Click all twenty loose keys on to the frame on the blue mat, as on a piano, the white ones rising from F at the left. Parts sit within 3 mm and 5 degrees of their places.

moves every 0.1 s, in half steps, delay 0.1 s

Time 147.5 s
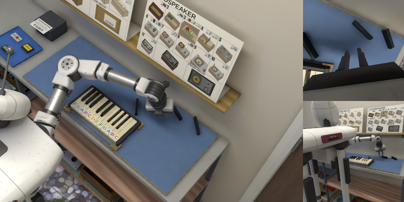C553 R541856495526595516596477485024e442808517

R628504485509466482500
R619502485508468485500
R591500489507476487500
R562500493504484491500
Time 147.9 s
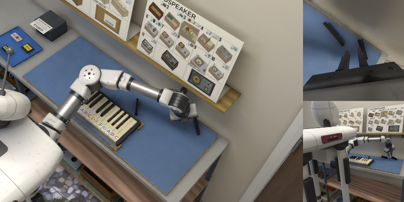C553 R566857491530591527594467506024e464809505

R530500500503492494500
hold
R501500502
hold
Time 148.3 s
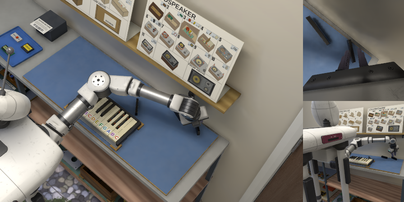C553 R574857490532589532592463512024e470809500

hold
R500504500
R500510500499500503500
R500518500500500504500
R499522498499500507500
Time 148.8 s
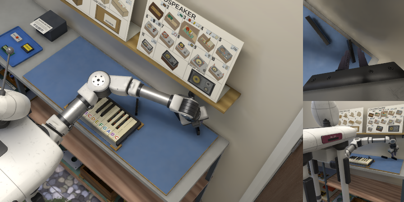C553 R574858490531590531592464512024e471810500

R499520498
R500514500499500503476
hold
hold
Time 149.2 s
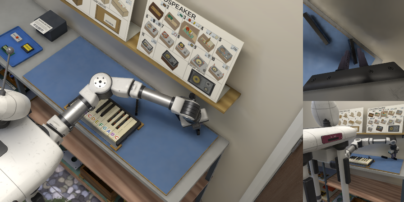C553 R574862490528591531593466512022e472812500

R500500500
hold
hold
R500502500
R494494501500502500500
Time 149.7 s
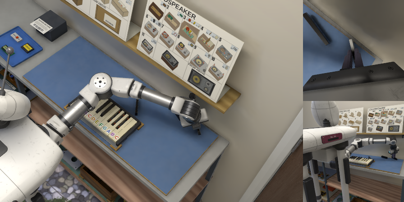C553 R574862490529591532593466512009e472811500

R483484502499504503500
R459468503499510503500
R432460504501518506500
R404462507500526509500
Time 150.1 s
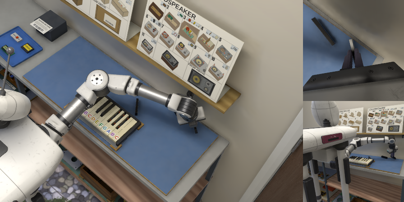C553 R567857491529591530595468506009e465808504

R387472507500530513500
R374486509501532515500e402506558
R370492509502534517500e401524556
R368496510502536517500e397522549
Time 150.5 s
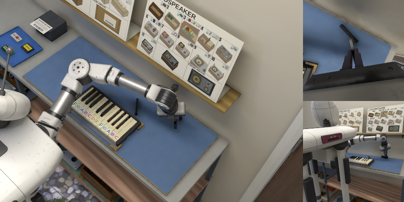C553 R546852492527593525596475488009e451805512

R365496509502536517500
R365498509504536516500
R365500509504536516500
R367500509504534516500
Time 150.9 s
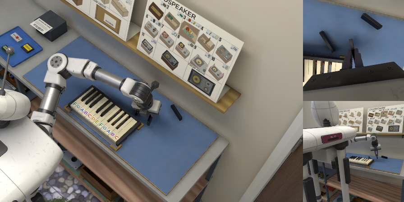C553 R520852494524595521592485464009e429808521

R367500509506534515500e380504504
R372504510506534515500e381504497
R383506509507532514500e390510492
R409506507506524511500
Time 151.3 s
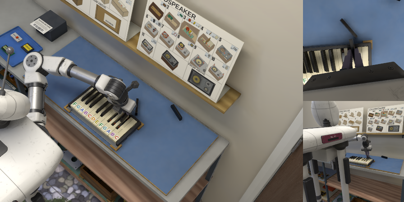C553 R494852496520596520582495443009e405809522

R438506503504516507500
R470504502500508504500
hold
hold
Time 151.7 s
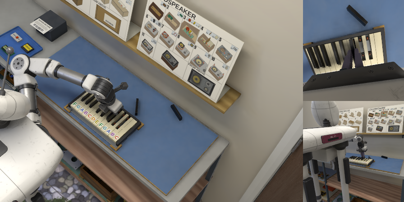C553 R483853497518596520576500435009e392812521

hold
R503504501
R508508503
R507508501498502501500
R503506501
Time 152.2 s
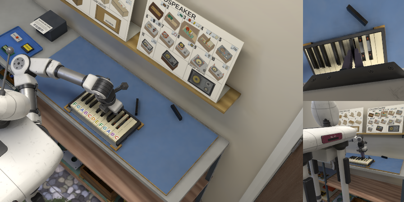C553 R484853497518596520576500435009e393812521

R500504500
R502504499
R500508500
R498512501
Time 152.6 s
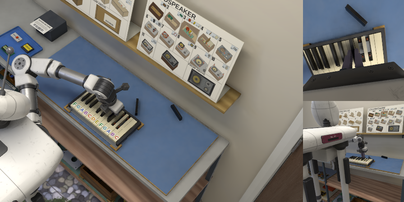C553 R484854497517597519575499434009e393813521

R499520503
R501526502
R501522502
hold
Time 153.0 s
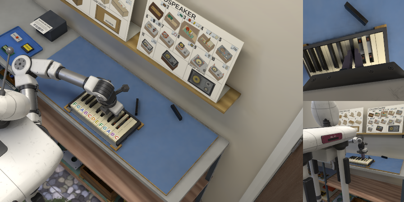C553 R485857497518597519575499434009e393814522

R499514503
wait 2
R501508502500500500510
R500502500500500500505
hold
R500500500
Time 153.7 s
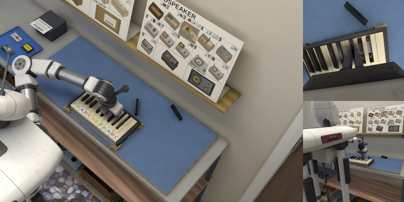C553 R485857497518597519575499434009e393814522

hold
hold
hold
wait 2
R500488500
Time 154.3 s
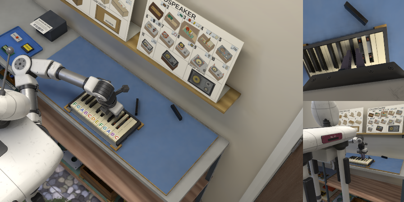C553 R485857497518596519575499434014e393814522

R503476501500502500500
R513478502501510502500
R530492505501524506510
R557500509505546513500
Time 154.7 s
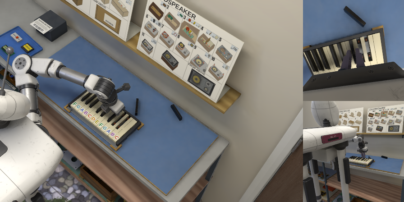C553 R486854497518597519572500431014e394813521

R581502512508564516500
R597502513512578519500
R602506514514582518500e607508505
R605506515517584516500
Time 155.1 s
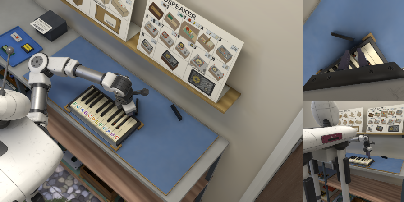C553 R502854499515597517534511407024e409813523

R607506514520586512500
R607504514523586509500
R607506514523584506500
R607506514526584502500
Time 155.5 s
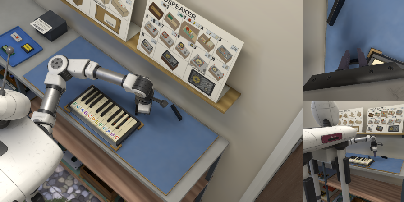C553 R526856502518596521469526409024e432814522

R607506514526584498500
R602504514524580494500
R596504515520574492500
R574504511516558492500
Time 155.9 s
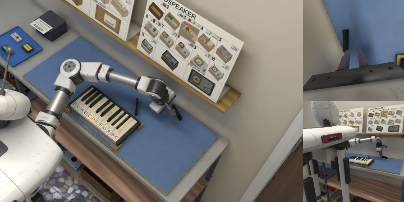C553 R544857505531592523431538439024e441815520

R549504508510538493500
R525500505504520495500
hold
hold
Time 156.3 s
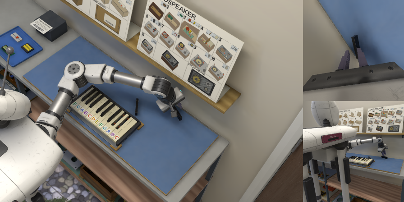C553 R553857506539590519420544460024e444818519

hold
R499504498
R499510498499500503500
R499518498498500505500
R502524499497500506500
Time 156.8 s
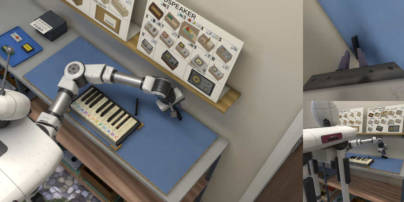C553 R553858506539590519420544459024e444819519

R502522499
R500516500499500503476
hold
hold
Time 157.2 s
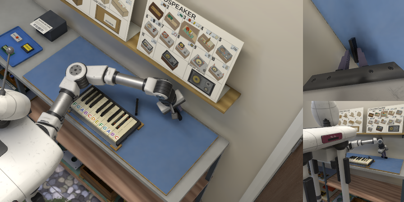C553 R553862506536591518418541459024e446820519

hold
hold
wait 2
R497494499500496500500
R490486498500490500500
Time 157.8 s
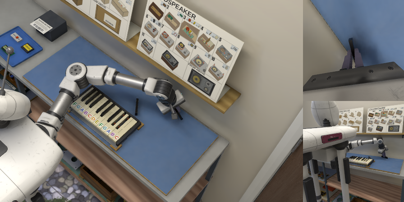C553 R553862506536591518418540459009e446820519

R470474495498474501500
R447470489497456504500e484472499
R425472485493436508500e485466497
R413476480488424511500e485468497
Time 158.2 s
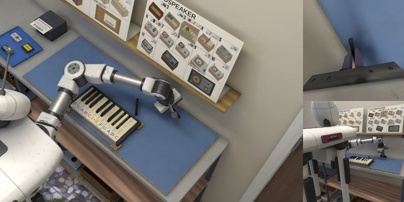C553 R547858505532592523426539445009e444816519

R404478480483416511500
R401480479480416510500
R401482479480414508500
R401484479478414505500
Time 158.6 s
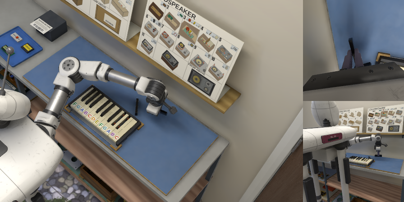C553 R529854501512596526464528411009e439811519

R401490479479414502500
R401492479479414499500
R400496478478414498500
R401498479479414495500
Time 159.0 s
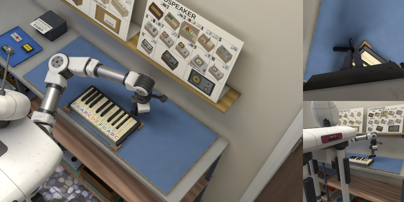C553 R510851497498599515520515403009e428808521

R411504481483422493500
R424508483486434494500
R449512488490454494500
R471514492494474497500
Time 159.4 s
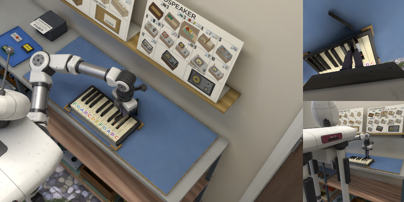C553 R492851493498600502568503426009e409808522

R489510497
hold
hold
R503504501501500502500
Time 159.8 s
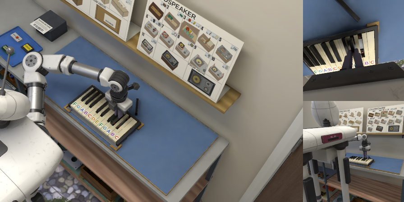C553 R488853493500600499576500435009e404809522

R507508501502500504500
R507508501
R504506500
hold
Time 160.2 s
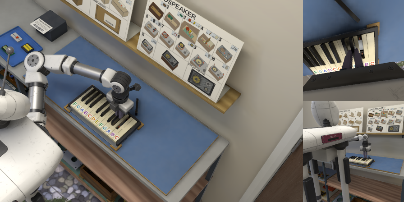C553 R489854493498600500576502435009e406808522

R502506499
R503512501
R501518502
R501530502
R501542502
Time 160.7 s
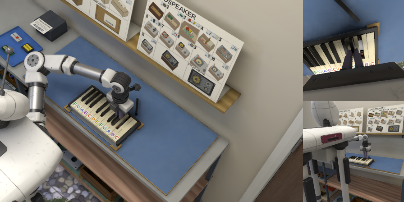C553 R489854493498600501576502435009e406808522

R499542503
R497540504
hold
hold
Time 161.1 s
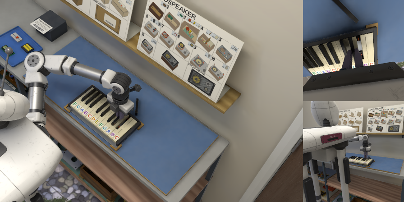C553 R490855492499600500576501435010e407809522

R499520503e500514504
R500504500500500500500
R498496501
R496492502
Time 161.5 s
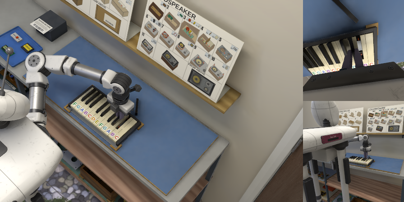C553 R490855492499600501576501435009e406809522

R492490502
R490490503501500502500
hold
R498498501
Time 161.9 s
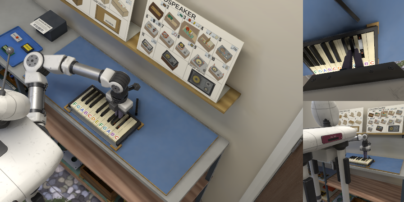C553 R488853492499600500576501435009e405809522

hold
hold
R503502501495500496500
R505502502492500493500
R505504502490500489500
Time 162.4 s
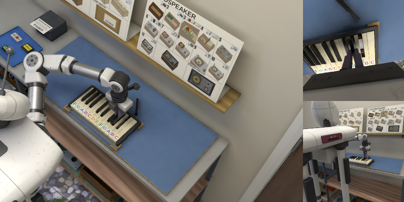C553 R488853493500600499576499435009e404810522

R504504500491500491500
R504502500495500494500
hold
R500500500
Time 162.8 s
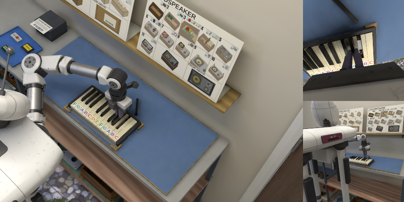C553 R489854493505600494576492435009e402813523

hold
hold
hold
R500506500
R500510500
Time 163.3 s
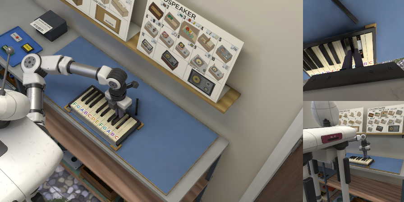C553 R489854493505600494576492435009e402813523

R500514500
R500518500
R500524500
R500528500
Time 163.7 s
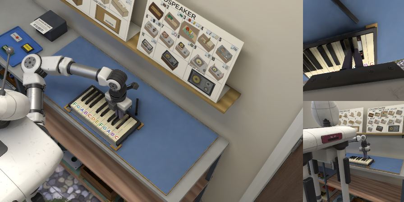C553 R489856493505600494576492435009e402814523

R500520500
hold
hold
R500510500500500500510
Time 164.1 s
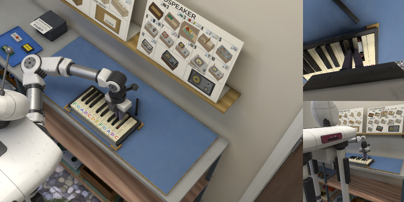C553 R489858493506600494576492435009e402815523

R500502500500500500505
hold
hold
hold
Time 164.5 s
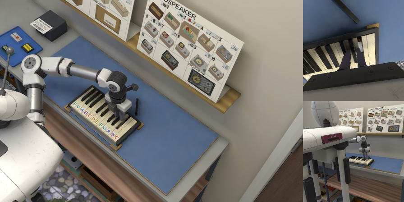C553 R489858493506600494576492435019e402815523

R500498500
hold
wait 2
R500488500
R503476501500498500500
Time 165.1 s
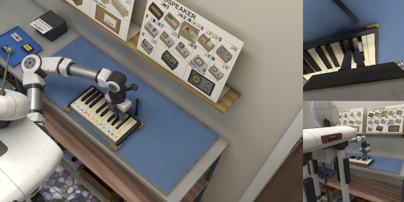C553 R489858493506600494576492435014e402815523

R510478511502490499500
R521490523504478500510
R540500542510458502500
R557504558513442502500e549468495
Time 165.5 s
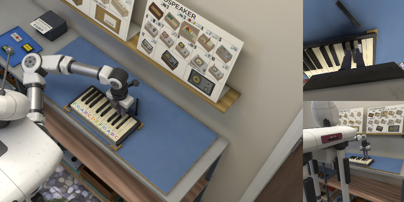C553 R492854496506600497582493443014e403812523

R566510567513434504500
R566518565512434505500
R552518552511448503500
R535514536508464503500
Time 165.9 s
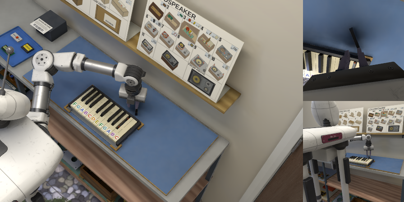C553 R505857508502600507599500483024e414806521

R516508519
R505504506502494499500
hold
hold
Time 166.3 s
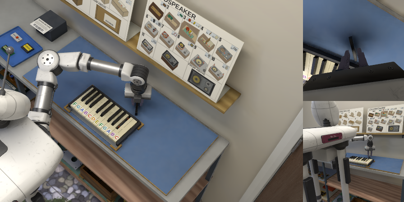C553 R508858512500600510600500494024e419804521

R500500500
R500504500
R500512500
R499518498
R499520498
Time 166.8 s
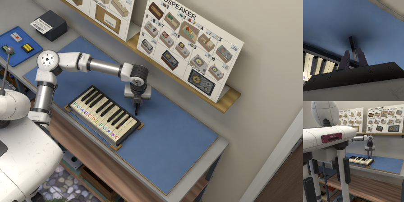C553 R508859511500600510600500494024e419805521

R500516500500500500476
hold
R500502500
hold
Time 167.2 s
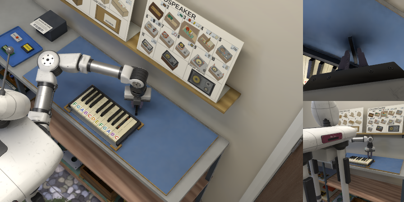C553 R508862511500600510600500494024e419806521

hold
hold
hold
hold
R500494500500504500500
